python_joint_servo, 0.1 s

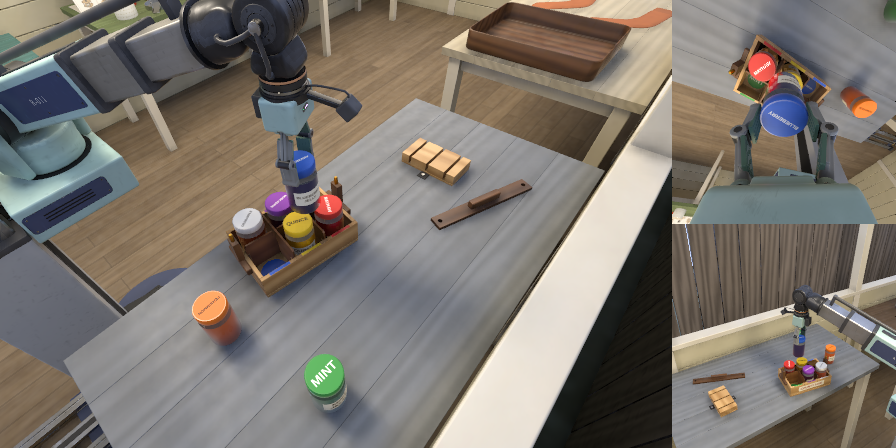R joints 66 108 91 91 0 -108 0, 296 -560 240, 0 0 -100, -91 -41 0, 55. Torso joints 601. Base. Camera 10 -925 621, 46 46 -76, 66 -75 -6
arm.servo_j([1.159, 1.882, 0.091, 0.091, 0.004, -1.885, -0.004])
arm.gripper.move(0.055)
torso.move(0.601)
base.move(0.000, 0.000, 0.000)

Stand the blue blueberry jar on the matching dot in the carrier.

arm.servo_j([1.244, 1.897, 0.073, 0.073, 0.000, -1.897, -0.217])
arm.gripper.move(0.046)
